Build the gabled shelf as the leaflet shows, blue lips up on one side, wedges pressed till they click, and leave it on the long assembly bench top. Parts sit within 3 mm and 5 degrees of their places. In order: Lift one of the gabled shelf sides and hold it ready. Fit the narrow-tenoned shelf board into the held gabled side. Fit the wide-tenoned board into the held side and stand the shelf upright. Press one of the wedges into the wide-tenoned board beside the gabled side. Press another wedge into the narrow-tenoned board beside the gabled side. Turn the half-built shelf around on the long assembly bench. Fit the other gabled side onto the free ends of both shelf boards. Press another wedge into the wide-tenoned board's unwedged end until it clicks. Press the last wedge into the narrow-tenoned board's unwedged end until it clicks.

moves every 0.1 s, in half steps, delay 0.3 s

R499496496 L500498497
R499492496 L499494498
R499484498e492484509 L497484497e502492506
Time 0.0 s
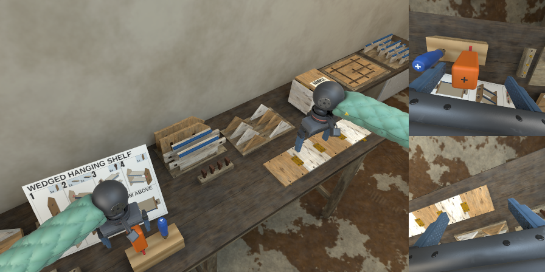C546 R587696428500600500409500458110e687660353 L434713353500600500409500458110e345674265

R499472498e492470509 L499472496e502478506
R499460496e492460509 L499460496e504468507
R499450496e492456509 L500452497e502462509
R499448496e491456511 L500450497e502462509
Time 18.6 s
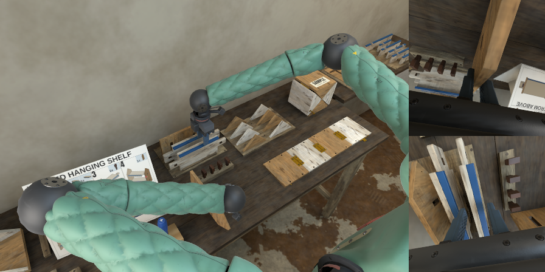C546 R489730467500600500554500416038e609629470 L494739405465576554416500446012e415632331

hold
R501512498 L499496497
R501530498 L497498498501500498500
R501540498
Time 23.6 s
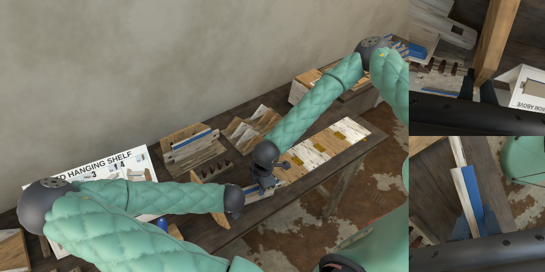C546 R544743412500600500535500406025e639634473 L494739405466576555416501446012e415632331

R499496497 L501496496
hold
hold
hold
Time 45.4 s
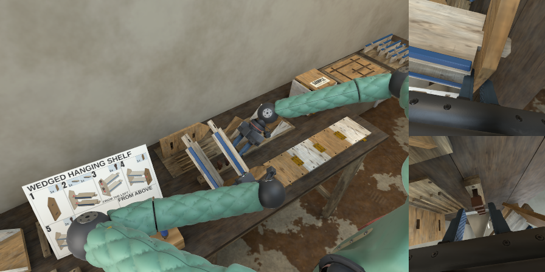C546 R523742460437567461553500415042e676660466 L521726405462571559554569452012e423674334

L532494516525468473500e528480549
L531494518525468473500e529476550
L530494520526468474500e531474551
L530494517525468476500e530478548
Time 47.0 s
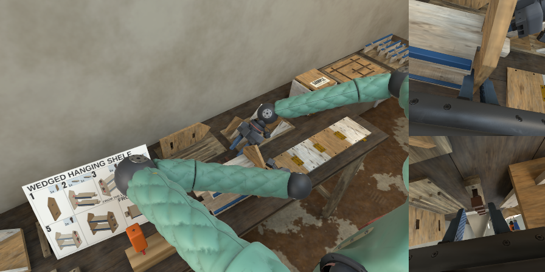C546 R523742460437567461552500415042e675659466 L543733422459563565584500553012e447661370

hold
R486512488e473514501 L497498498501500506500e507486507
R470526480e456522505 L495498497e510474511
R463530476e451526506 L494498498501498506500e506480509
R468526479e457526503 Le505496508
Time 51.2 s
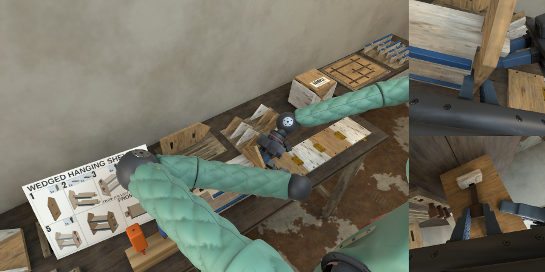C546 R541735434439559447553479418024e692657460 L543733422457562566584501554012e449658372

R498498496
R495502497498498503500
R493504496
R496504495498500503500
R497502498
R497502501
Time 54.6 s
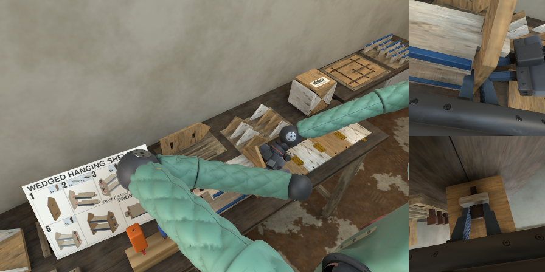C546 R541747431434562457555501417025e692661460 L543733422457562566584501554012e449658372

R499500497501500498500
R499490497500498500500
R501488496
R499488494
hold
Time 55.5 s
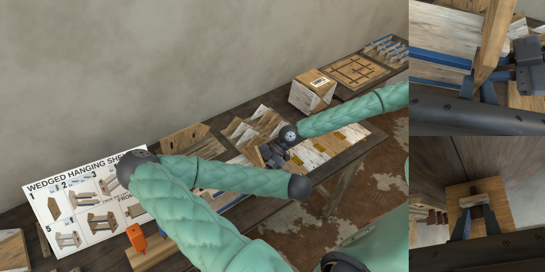C546 R541746431435562457556500417024e692661460 L543733422457562566584501554012e449658372

R499496497499500502518
R499498497
R501498496
hold
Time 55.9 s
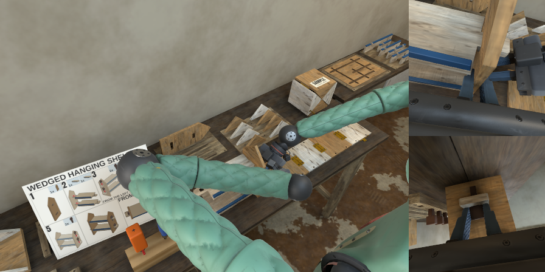C546 R541746431435562457556500417024e692661460 L543733422457562566584501554012e449658372

hold
R503496499
R517482511501500498500
R530468524503500495500e522474495
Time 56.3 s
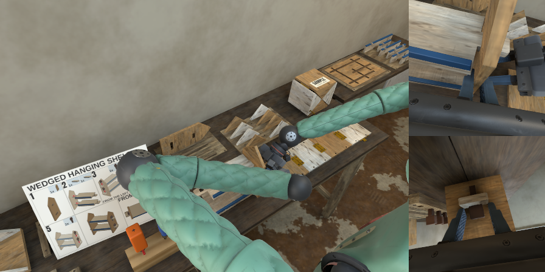C546 R541746431434562456556500417042e692661460 L543733422457562566584501554012e449658372

R519460548507502490500
R497460574510502485500 L499496497
R469468587511500483500e451468528
R446478587512502482500
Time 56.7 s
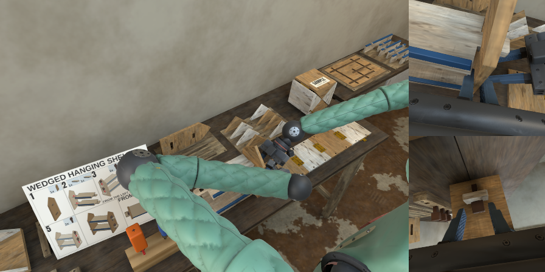C546 R545742436436564458555500417042e696658459 L543733422457562566584501554012e449658372

R422486571514502483500
R411494545514502483500e384486539
R405504507511502483500e371482537
R410512477510502485500e376484529
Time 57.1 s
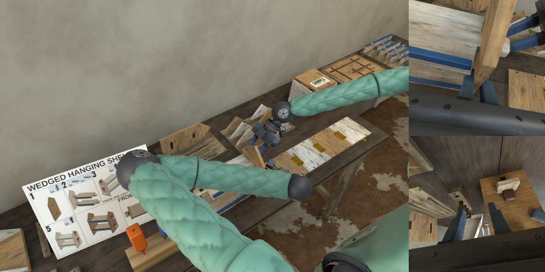C546 R535736456445576465554500416042e683649465 L543733422457562566584501554012e449658372

R425512468509502489500
R450508474506500494500
R477504485504500498500
hold
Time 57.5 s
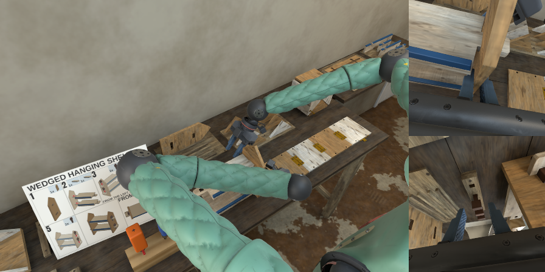C546 R515739455454584471553500415042e659644472 L543733422457562566584501554012e449658372

R499496497
hold
hold
hold
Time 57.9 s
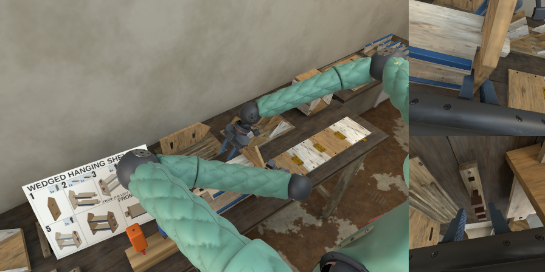C546 R512740453454585472553501415042e655644472 L543733422457562566584501554012e449658372

hold
hold
R491518492
R481536485
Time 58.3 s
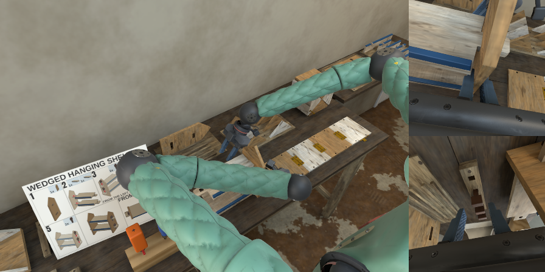C546 R512740453454585472553501415042e654644472 L543733422457562566584501554012e449658372

R476542482498500499500e457532500
R479536484e460526500
R488520490
R497504493
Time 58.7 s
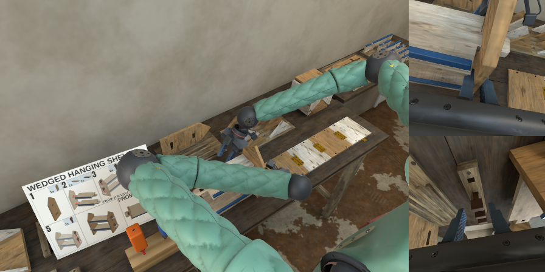C546 R509746451455584472553500415042e649648472 L543733422457562566584501554012e449658372

hold
R502496497500502500460
R499496497500502500460
R498498496500500500460
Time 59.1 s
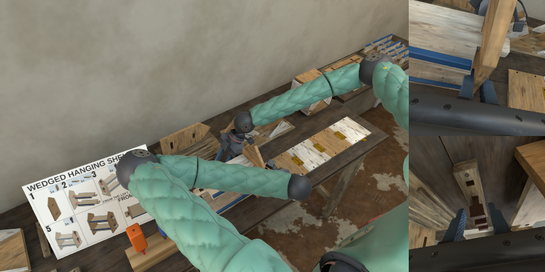C546 R507749450455584472553500415042e647649472 L543733422457562566584501554012e449658372

R498498496500500500472
hold
hold
hold
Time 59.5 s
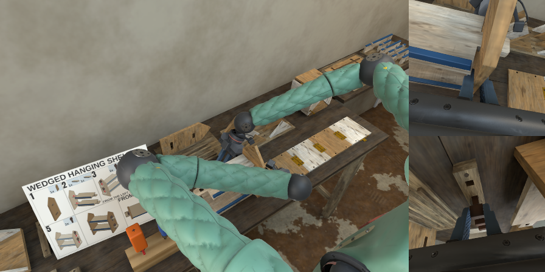C546 R507749450454584472553500415024e647649472 L543733422457562566584501554012e449658372

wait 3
R499494497
R499474497
R502448497
R514422497e521470501
R529410500498500499500e533462500
R547408502492498497500e553472496
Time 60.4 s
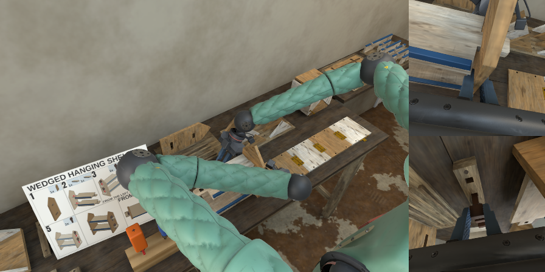C546 R507744450454584472553500415024e649647472 L543733422457562566584501554012e449658372

R561408502488498497500e565480492
R567412503485500497500e567484489
R567412500483500496500e568484487
R567418489483498496500e562488485
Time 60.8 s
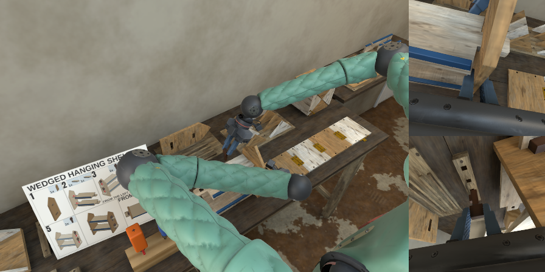C546 R515727451455584469553497415024e657639472 L543733422457562566584501554012e449658372

R569428471484498495500e562492485
R559452443486498496500e552498486
R547482421488500497500e535506490
R532498425e522508493
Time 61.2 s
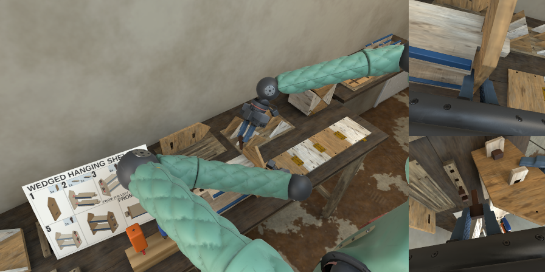C546 R532707449458580458553484417024e678633468 L543733422457562566584501554012e449658372

R520502444e509506497
R511500469
hold
R499498497
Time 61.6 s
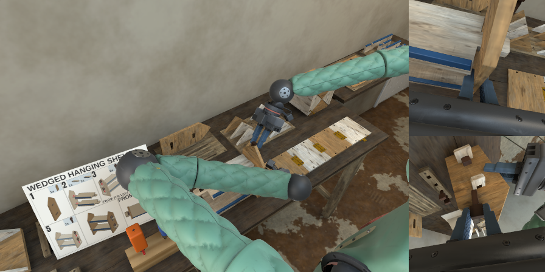C546 R540706436459578454553479417024e685633466 L543733422458562566584500554012e449658372

hold
hold
R498500496500498500500
R495504492497496501500
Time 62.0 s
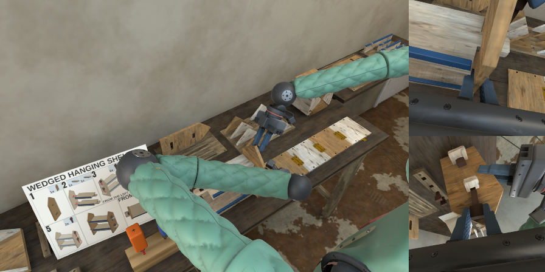C546 R541706434459578454553479418024e686633465 L543733422457562566584501554012e449658372

R494506494
R496506495
R497502498
R496500499
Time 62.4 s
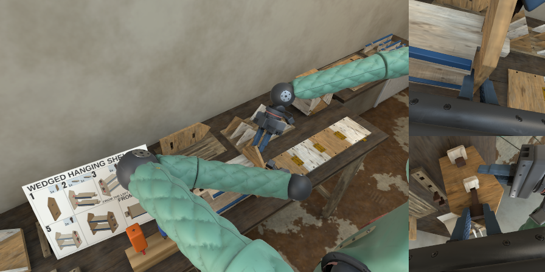C546 R540707433459578452554478419024e685633465 L543733422457562566584501554012e449658372

R498500499502500501500
R498504496505500503500
R499506494508500505500
R502504494511500505500
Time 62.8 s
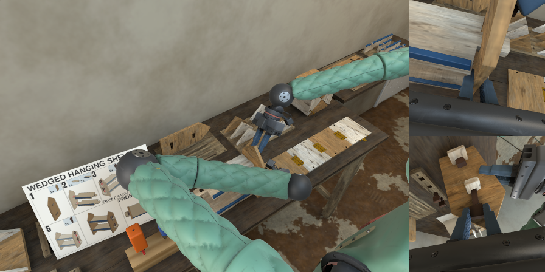C546 R540708434460578451554478419024e684634466 L543733422457562566584500554012e449658372

R503504492513500506500
R503506492513500506500
R503508492513500506500
R504510491513500506500e503500499
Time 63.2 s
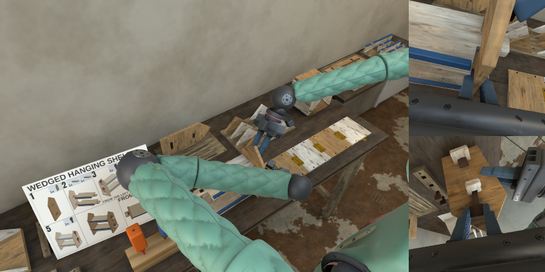C546 R540709433457579456555484418024e685634465 L543733422457562566584501554012e449658372

R504512491511500505500e499498502
R501512491508500503500
R500510493506498502500
R499510494506498499500
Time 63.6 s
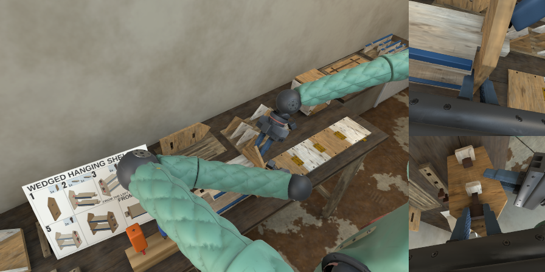C546 R541711432452580464555496417024e688633464 L543733422457562566584501554012e449658372

R501510496
R499510494502500497500
R499512494
R499512494502500497500
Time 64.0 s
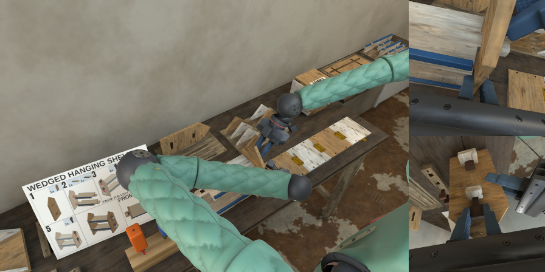C546 R541713432452581467556499417024e688633464 L543733422457562566584500554012e449658372

R499512494
R499510494502500497500
R499512494
R499512494
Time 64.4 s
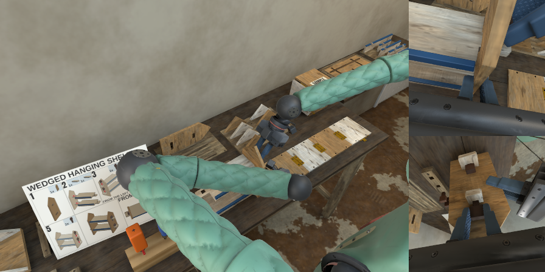C546 R541715431453582468555499417024e687634465 L543733422457562566584501554012e449658372

R499512494
R499514494499500497500
R498514496
R498514496
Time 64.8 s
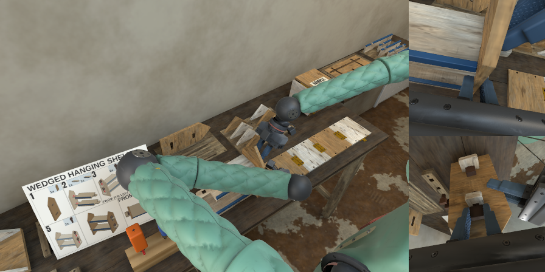C546 R541717431454583469555499417024e686634465 L543733422457562566584501554012e449658372

R501516496
hold
hold
hold
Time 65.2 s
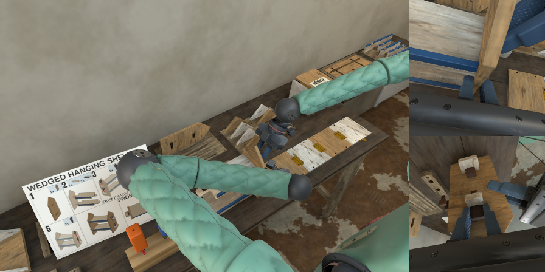C546 R541718431454583469555499417024e685635465 L543733422457562566584501554012e449658372

R501506496
R501500496501500498500
R501494496
R501488496
R501488496499500502500
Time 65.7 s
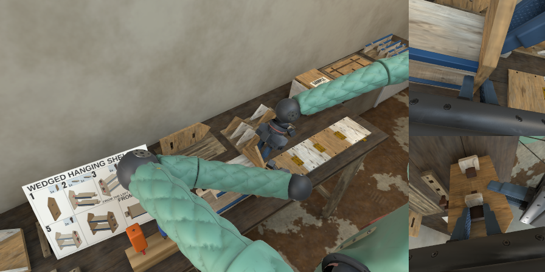C546 R541719431454583469555499417024e686635465 L543733422457562566584501554012e449658372

hold
hold
hold
hold
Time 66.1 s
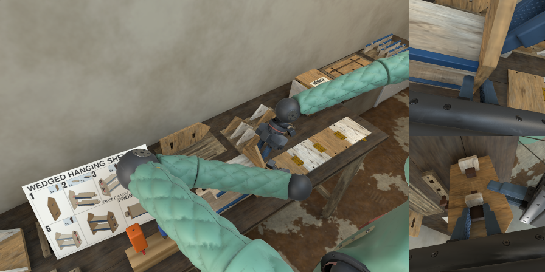C546 R541718431454583469555499416024e686635465 L543733422457561566584501554012e449658372

hold
R499496497499498502518
R501498496e496498502
R502498497e494500501
R501500496500500500500
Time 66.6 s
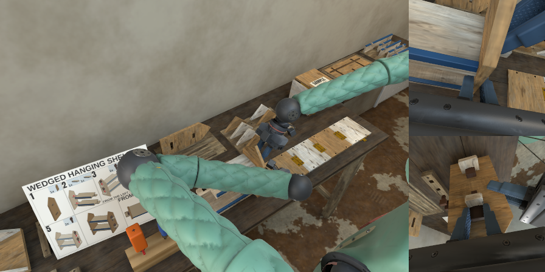C546 R541718431454583469555499416027e686635465 L543733422457562566584501554012e449658372

hold
R501494498
R511476505
R521458516
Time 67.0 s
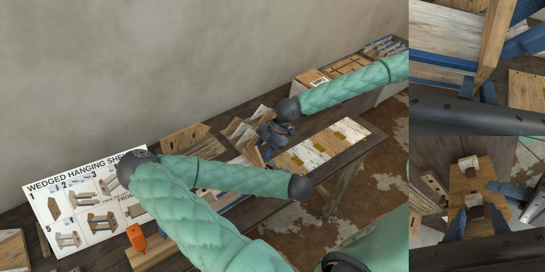C546 R541718431453583468555499417042e686634465 L543733422457562566584501554012e449658372

R523450541
R520452565
R506466585499500502500e510494495
R492484597
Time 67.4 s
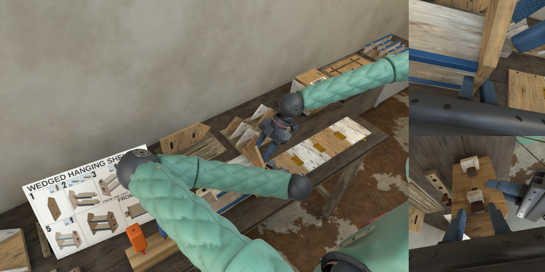C546 R545711436453583468555499417042e692632463 L543733422457562566584501554012e449658372

R472492598499500502500
R454496589499502502500e448512521 L498492496499502502500e494488501
R434498572501502503500e427510528 L500476488494510501500e490450505
R415500557501502503490e410514532 L504456479489518498500e485412505
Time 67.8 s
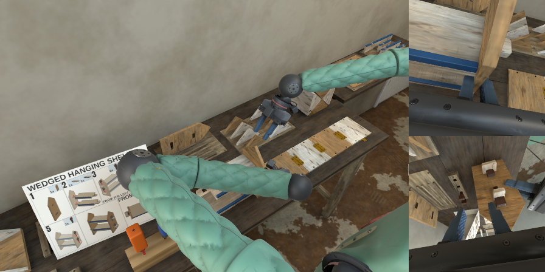C546 R543707457452582467555499417042e692632463 L543733422457562566584501554012e449658372

R404502538501502503500e398518532 L506450468485528497500e469404489
R398506524499502504500e392522530 L506458461482536495500e457422467
R395506518e394522524 L503464459481538497500e451430458
R393508518501500503500e387524520 L501464458479538499500e454430453
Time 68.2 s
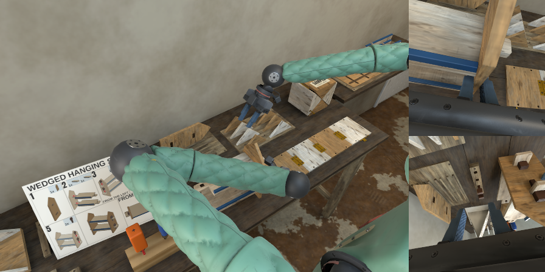C546 R529707470451581467555499416042e681633467 L543728420466567566589501545012e447649372

R397510519501500503500e388528515 L497470460478536500500e457432456
R399508520499502504500e391528510 L496472462480536501500
R400508518e388534503 L495476461481538504500e467434455
R397504519499502504500e386532500 L491472463482540505500e470424454
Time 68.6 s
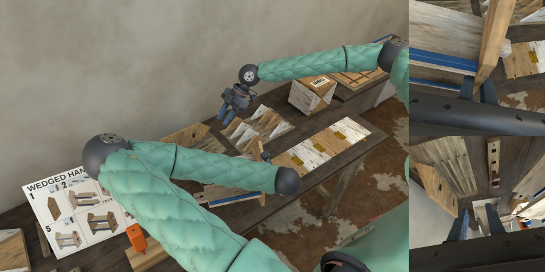C546 R504710476449579466555499416032e654636473 L544721410491580559599501514012e435629361

R398508517e383534496 L488476464482540505500e481424459
R401514519e382538490 L485480464484540506500e485424461
R413532517501502503500e389546487 L482480465486540507500e490422465
R427552512 L480480465487542508500e497420467
